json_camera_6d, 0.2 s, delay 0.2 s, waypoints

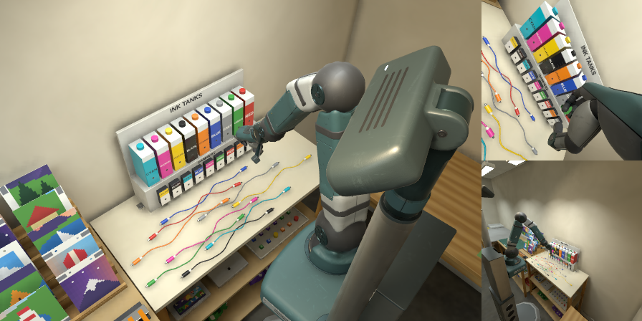R 35 -41 1310, 20 45 87, -75 -50 43, 13, tips 17 27 106, 18 67 107, 6 43 75. Base. Camera 1197, 1 -68 -74
{"arm": {"position": [0.035, -0.041, 1.310], "rotation": [-0.626, 0.740, -0.244, -0.754, -0.496, 0.430], "gripper": 0.013, "thumb": [0.017, 0.027, 0.106], "index": [0.018, 0.067, 0.107], "middle": [0.006, 0.043, 0.075]}, "base": [0.000, 0.000, 0.000]}

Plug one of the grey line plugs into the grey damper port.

{"arm": {"position": [0.077, -0.027, 1.400], "rotation": [-0.627, 0.743, -0.234, -0.752, -0.500, 0.430], "gripper": 0.013, "thumb": [0.017, 0.027, 0.106], "index": [0.017, 0.066, 0.108], "middle": [0.006, 0.043, 0.075]}, "base": [0.000, 0.000, 0.001]}
